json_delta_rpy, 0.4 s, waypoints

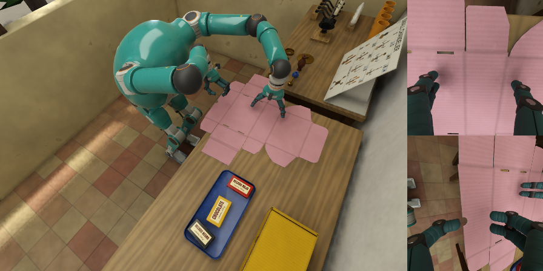R 373 21 40, 45 1 -89, 89 3 45, 46, tips 0 -32 130, 12 31 131, -12 31 131. L 611 60 28, 0 1 -100, 100 -3 0, 126, tips 0 75 145, 12 -74 147, -12 -74 147. Base. Camera 715 -604 785, -32 43 -84, 85 52 -6

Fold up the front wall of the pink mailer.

{"right": {"position": {"x": 0.6, "y": 1.5, "z": -36.4}, "rotation": {"roll": 0.6, "pitch": -0.3, "yaw": -1.3}, "grip": 0.37, "thumb": {"thumb_x": 0.0, "thumb_y": -0.8, "thumb_z": 0.5}, "index": {"index_x": 0.0, "index_y": 0.4, "index_z": 0.2}, "middle": {"middle_x": 0.0, "middle_y": 0.4, "middle_z": 0.2}}, "left": {"position": {"x": 1.1, "y": -2.5, "z": -23.3}, "rotation": {"roll": 0.0, "pitch": -0.1, "yaw": 0.9}}, "base": {"forward": -0.1, "left": -0.1, "turn_left": 0.0}}
